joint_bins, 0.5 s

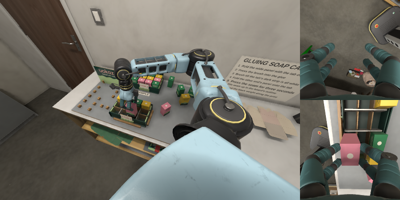R joints 86 62 -88 119 -92 88 -59, 416 -220 172, 1 2 -100, 44 -90 -2, 34, tips 19 -24 131, 19 26 131, -19 25 131, -19 -25 131. L joints 96 85 -87 112 -86 98 -103, 403 391 239, 0 -1 -100, -65 -76 1, 58, tips 18 37 131, 19 -37 131, -19 -37 131, -19 37 131. Torso joints 718. Base. Head -46 50. Camera 107 -54 614, 44 -46 -77, -72 -70 0

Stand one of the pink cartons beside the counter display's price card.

116 146 128 132 127 102 113 44 128 128 128 128 128 128 128 128 128 128 128 128 128 128 128 128 128 128 128 134 128 128 128 128 128 128 128 128 128 128 128 128 128 128 128 128 128 128
